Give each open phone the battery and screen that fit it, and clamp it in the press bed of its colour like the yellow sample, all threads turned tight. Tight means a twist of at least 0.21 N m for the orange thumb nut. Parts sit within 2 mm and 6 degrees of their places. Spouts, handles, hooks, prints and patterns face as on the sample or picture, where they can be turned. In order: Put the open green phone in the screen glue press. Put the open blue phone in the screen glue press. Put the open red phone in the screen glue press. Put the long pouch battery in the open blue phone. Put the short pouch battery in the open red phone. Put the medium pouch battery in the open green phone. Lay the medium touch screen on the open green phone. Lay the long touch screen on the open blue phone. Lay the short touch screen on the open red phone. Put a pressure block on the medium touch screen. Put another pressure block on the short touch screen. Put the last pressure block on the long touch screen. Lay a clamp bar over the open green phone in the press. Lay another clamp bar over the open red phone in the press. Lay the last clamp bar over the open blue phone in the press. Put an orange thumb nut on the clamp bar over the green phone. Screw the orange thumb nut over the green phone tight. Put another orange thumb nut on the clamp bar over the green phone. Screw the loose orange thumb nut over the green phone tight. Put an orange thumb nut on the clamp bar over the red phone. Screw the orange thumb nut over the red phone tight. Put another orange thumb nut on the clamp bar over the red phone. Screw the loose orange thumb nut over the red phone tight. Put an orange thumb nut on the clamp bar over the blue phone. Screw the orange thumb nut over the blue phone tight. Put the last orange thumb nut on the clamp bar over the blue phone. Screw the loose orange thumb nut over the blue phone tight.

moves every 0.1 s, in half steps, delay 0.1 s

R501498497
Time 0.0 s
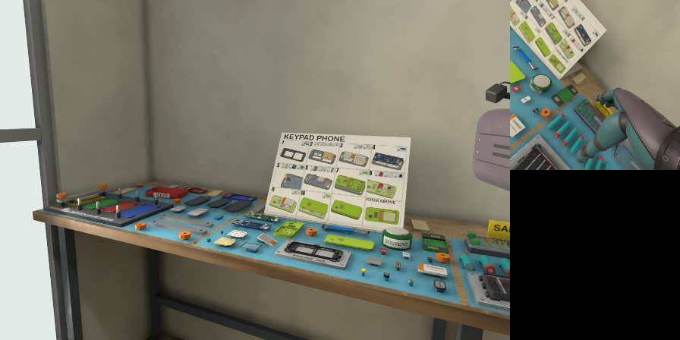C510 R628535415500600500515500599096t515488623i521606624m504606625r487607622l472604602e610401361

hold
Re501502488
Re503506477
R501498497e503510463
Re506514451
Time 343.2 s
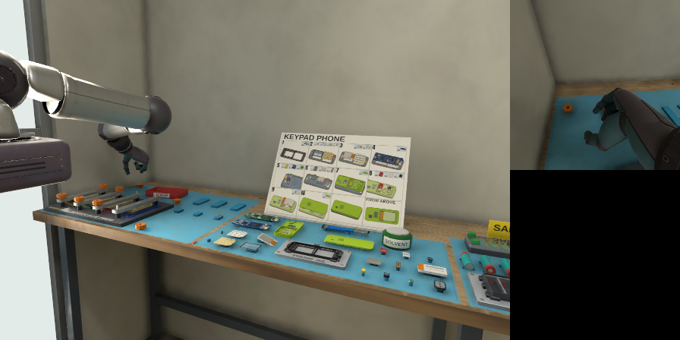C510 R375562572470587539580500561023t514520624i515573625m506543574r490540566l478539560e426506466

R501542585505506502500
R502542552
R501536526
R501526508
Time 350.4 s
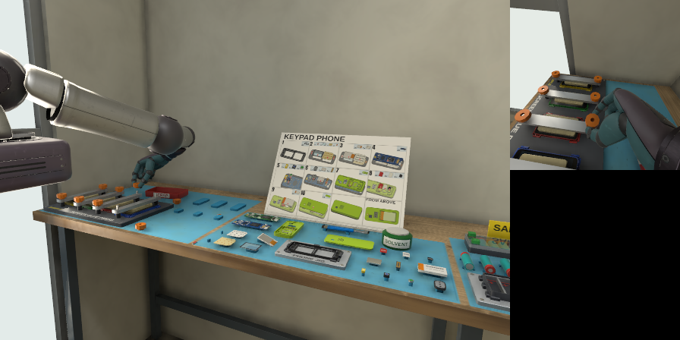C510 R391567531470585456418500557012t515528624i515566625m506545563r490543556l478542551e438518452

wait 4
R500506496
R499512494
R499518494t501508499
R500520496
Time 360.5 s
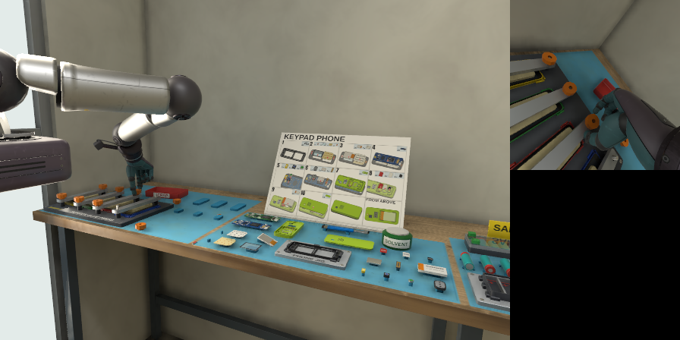C510 R391572531500600500504500600023t515520624i515573625m506543574r490540566l479539560e452495441

R478498539502538499500
R479498547502510499500
R492496554502492499500t502505499
R513496549502480499500t501508499
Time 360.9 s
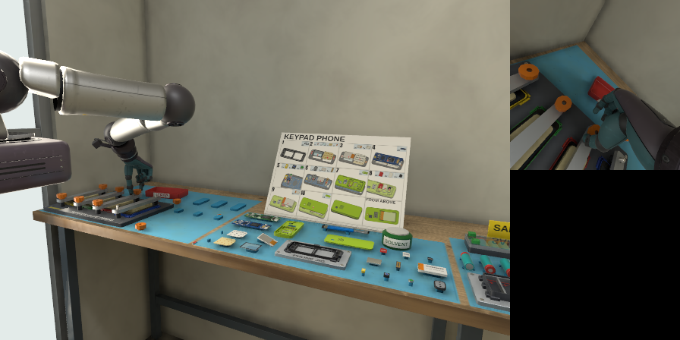C510 R388573536500600500524500597029t515514625i515573625m506543574r490540566l479539560e447499448

R531496539502476499500t500509499
R543498513502474499500t498508499
R545498488502472499500t496505499e532496459
R532500464500472500500t495501500
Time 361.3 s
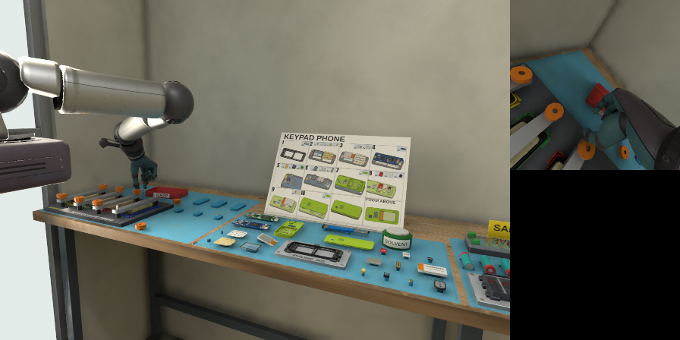C510 R392572542500600500513500599018t518525624i515573625m506543574r490540566l479539560e446498449

R514498448500472500500t495497501
R491500441t497495501
R474500442t499491502
R470500452t502490502
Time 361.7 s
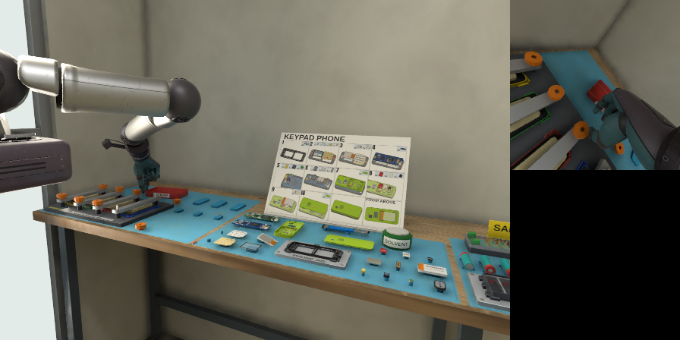C510 R394572535500600500500500600015t510528623i515573625m506543574r490540566l479539560e452496443

R474500468t505491501
R485498481t506495501
Rt503500500
Rt501502500
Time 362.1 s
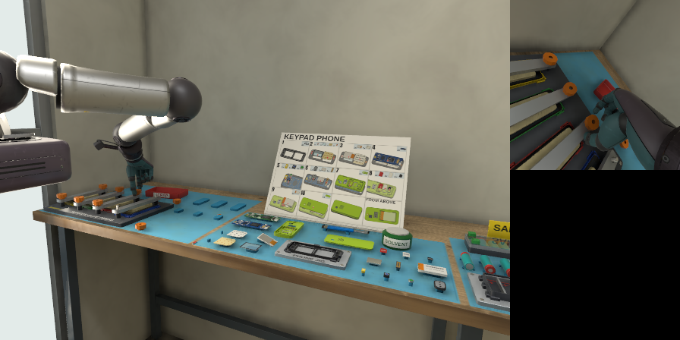C510 R390572530500600500499500600025t515517625i515573625m506543574r490540566l479539560e453496441

hold
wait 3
Rt500506499i500496500
R501498497
R501498497500502500500t500505500i500496500
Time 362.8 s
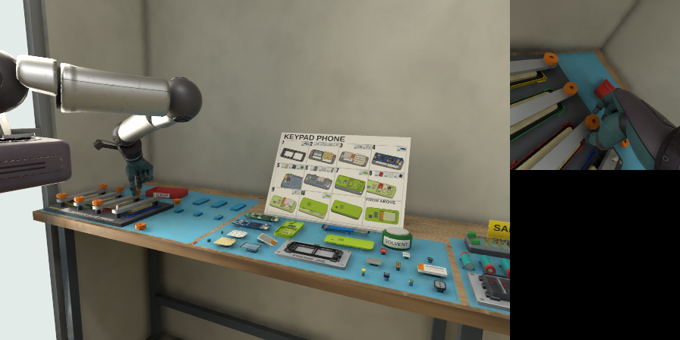C510 R390572530500600500499500600019t515522624i515571625m506543574r490540566l479539560e453496441

R501498497500504500500t500503500i500496500
R501498497500506500500t500503500
R501498497500506500500t500504500i500496500
R501498497500510500500i500496500
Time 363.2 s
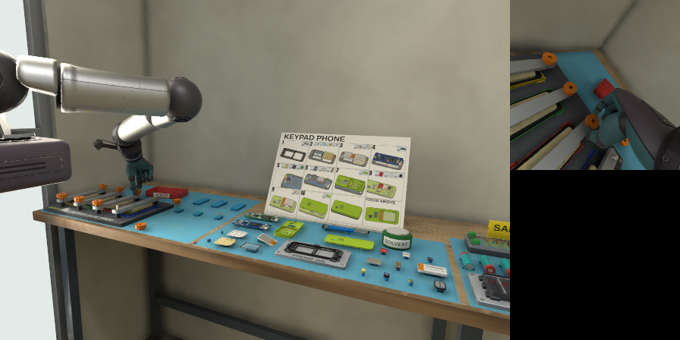C510 R391572530500600500501500600013t516526624i515568625m506543574r490540566l479539560e453496441

R499498498501520502500t500504499i500495499e495520504
R499500498500530500500t501515495i502485495m500500498r500500497l500500498
R499500498502538499500t503525491i504475490m500500497
R499498498502542499500t503528489i504473489m500500497r500500497l501500497
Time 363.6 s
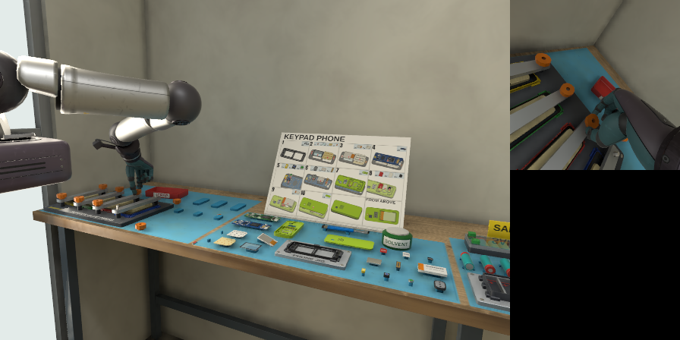C510 R391572530500600500511500599011t514528624i516566625m506543573r490540565l479539558e452498441

R501498497502544499500i504473489m500500497r500500497
R501498497500546500500t505528490m500500497r500500497l501501497
R502498499500546500500m500500497r500500497
R501498497500548500500m500500497r500500497l500500498e476518529
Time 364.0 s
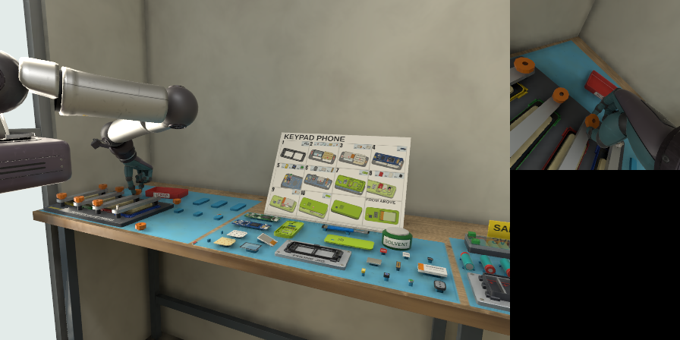C510 R390572530500600500533500594010t514529624i516565625m506543569r490540561l479540555e449500445

R501498497500546500500m500500497l500500498
R501498497500546500500m500500497r500501497l500500498
R501498497500546500500
R501498497500548500500t507528489m500501498l500501499
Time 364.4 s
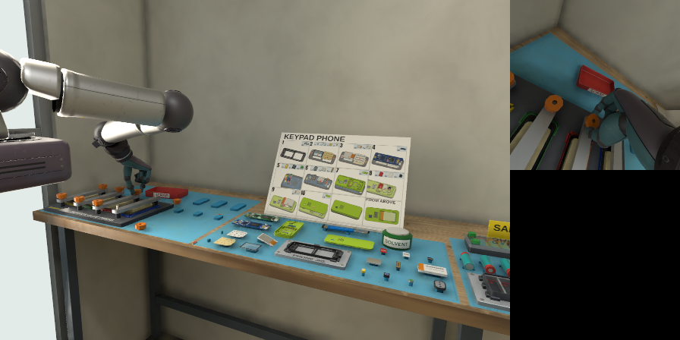C510 R390572530499600500555500584010t513529624i516565625m507543565r490541558l479540553e446503449

R501498497500548500500e467516533
R501498497499548498500r499501499l500501499
R501498497499546498500
R501498497499546498500e465520529
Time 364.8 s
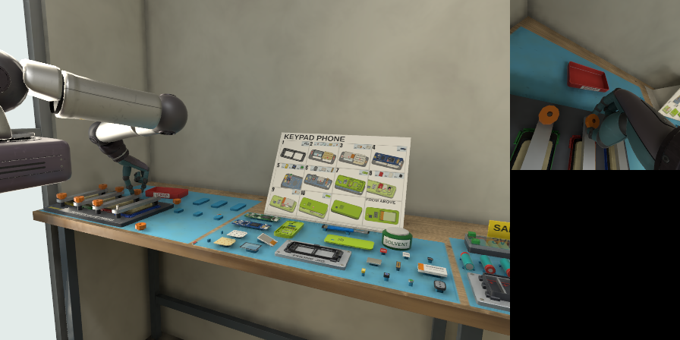C510 R390572530500600500574500568010t511529624i516565625m507544563r490542557l478541551e441505454

R501498497500546500500t510528489m500501499r500502499l500501499e465514529
R503498497500542500500e470500527
R503498497500534500500t512528489
R502498495500526500500e482484519
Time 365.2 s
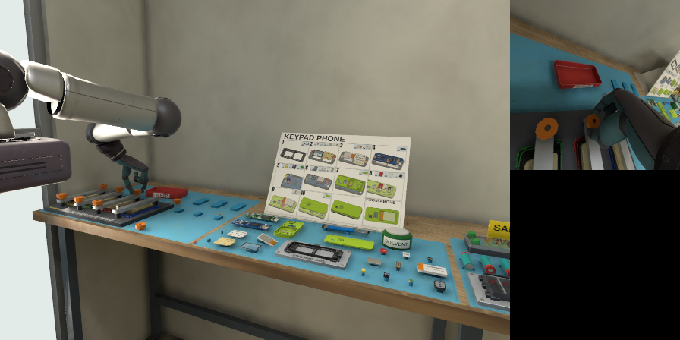C510 R390572530500600500587500549011t510529624i517565625m506545563r490543556l478542550e436507458

R500498496500522500500
R500498496500518500500t514529489i503474490e485484516
R501498497500496500500e503504497
hold
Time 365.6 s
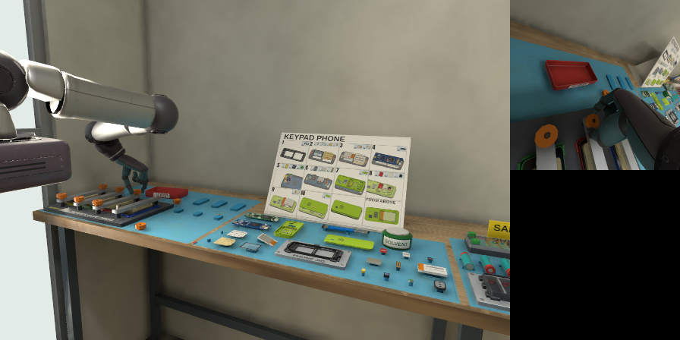C510 R391572530500600500592500539010t511529624i522564625m506545563r490543556l478542550e434505461

Rt513528489i497473488
hold
Rt513529488
Rt508517495i499484494
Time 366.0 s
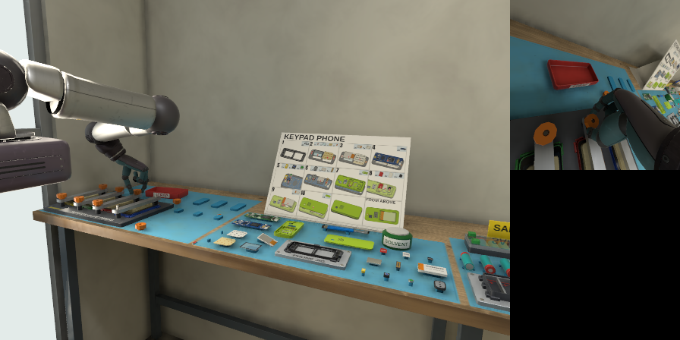C510 R391572530500600500590500544011t512528624i520564625m506545563r490543556l478542550e435506460

Rt502502500i502498500
Rt501498500i502502500
Rt502497500i502504500
Rt502493500i501507500m500499502r500499502l500499501
Rt503493500i498508500m500498506r500498504l500499503
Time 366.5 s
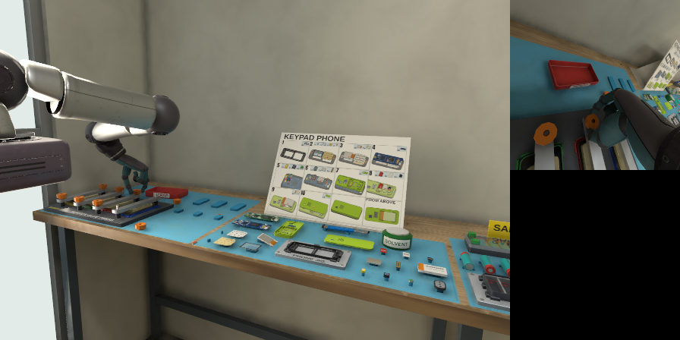C510 R391572530500600501590500544015t512525624i521567625m506545563r490543556l478542550e435506460

Rt502496500i497504500m500498507r500496505l501498506
Ri496501500m500499507r500498506l500499504
Ri496500500m500500505r500500504
Ri497500500m500501504r500501503l500500502
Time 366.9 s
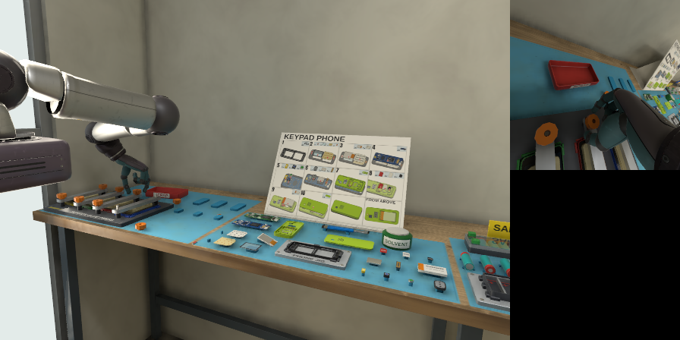C510 R390572530500600501590500544023t515520624i518573625m506543570r490540561l478540556e434506460

R501494497t500501500r500500502
R501484497i499500500r500500502
R501470488500494500500r500500502l501500502
R502452471500486500500
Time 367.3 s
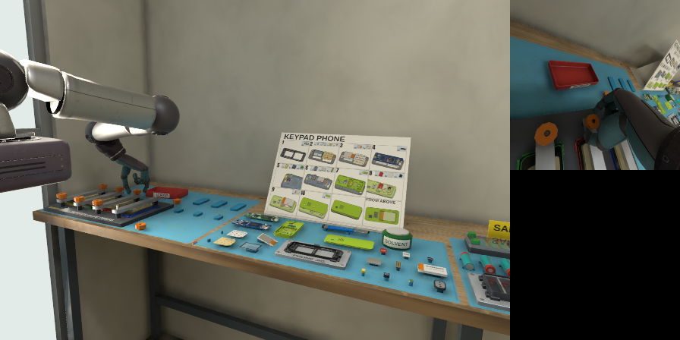C510 R390572530500600501590500544023t515520624i515573625m506544574r490540565l478540557e435505460

R504444441500470500500e550464460
R508450406500448500500l500499501e582464423
R510466377500426500500e602464390
R511482361500410500500e609464363
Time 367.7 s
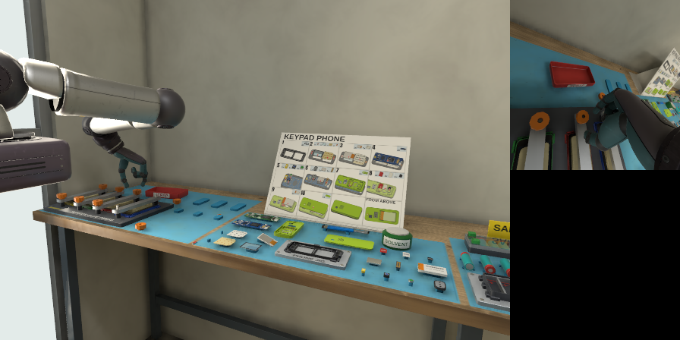C510 R391565524500600501584500555023t515520624i515573625m507544574r490540566l479540559e441501455

R510492353500400500500e607458339
R510496353500396500500e595452323
R513498356500396500500
R516498356500396500500
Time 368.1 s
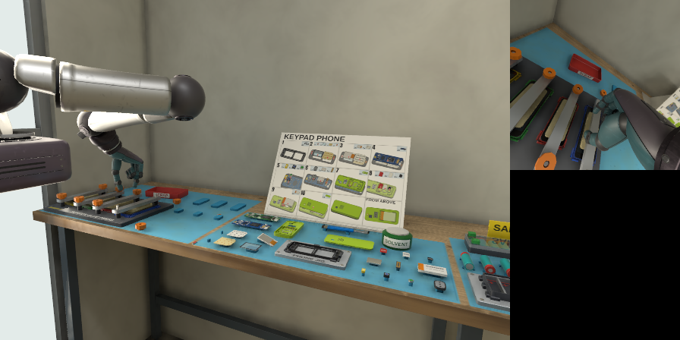C510 R393563503500600501548499588023t515520624i515573625m507544574r490540566l478539560e457494433

R528500364498396501500
R545500372498396501500
R560502391498404501500e479322347
R567504421501420502500e454314413
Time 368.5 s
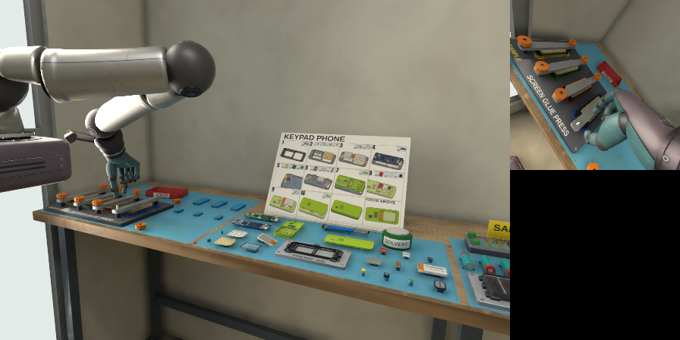C510 R396563482501600499494501600023t515520624i515573625m507544574r490540566l478539560e465480403

R569506449502438504500
R571506472503452503500e395290587
R575506486503460501500e379310634
R573510491504468500500e399370630
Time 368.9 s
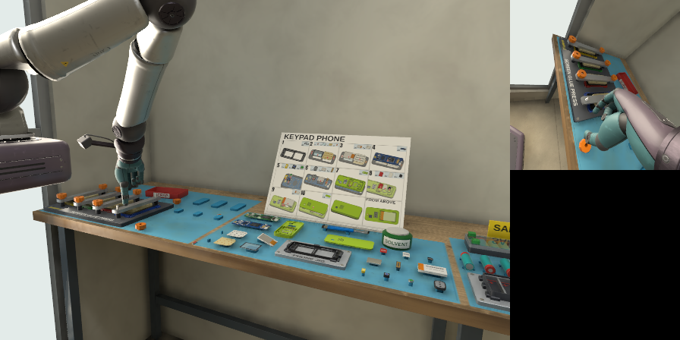C510 R405565470499600498456501590023t515520624i515573625m507544574r490540566l478539560e457452395

R559518491504472498500
R538524487
R522522490500490500500
R508516494
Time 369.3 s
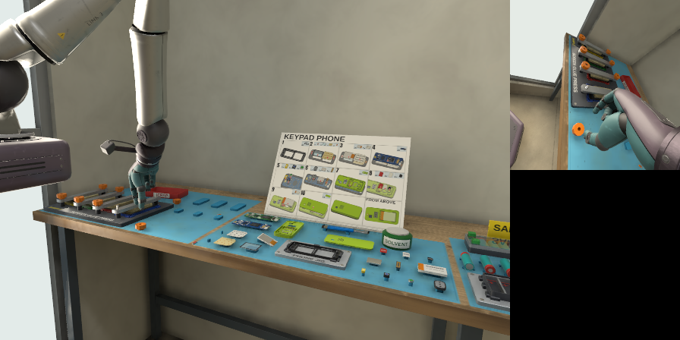C510 R415567469500600500443500582023t515520624i515573625m507544574r490540566l478539560e445436412

R503508497
hold
hold
hold
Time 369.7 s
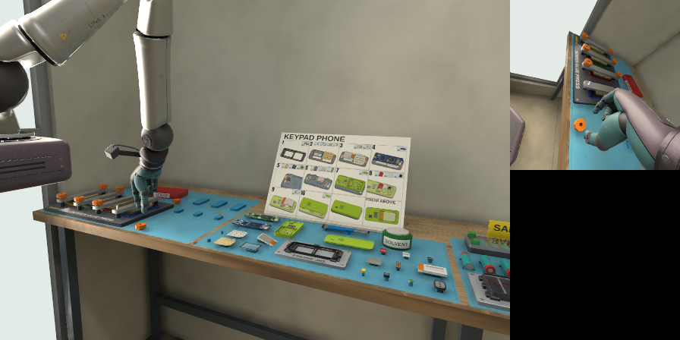C510 R417569468500600500441500581023t515520624i515573625m507544574r490540566l478539560e446438413

hold
hold
R497500499
hold
hold
R497498499
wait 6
Re493496510
Re481488526
Re466480546
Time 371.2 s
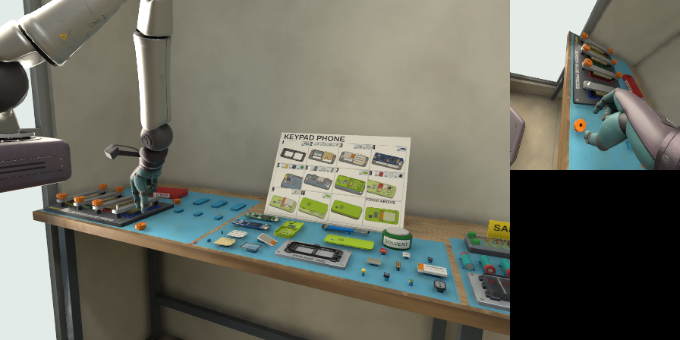C510 R416569469500600500441500581023t515520624i515573625m507544574r490540566l478539560e446438413

Re455476560
Re447474568
Re443478572
Re438480576
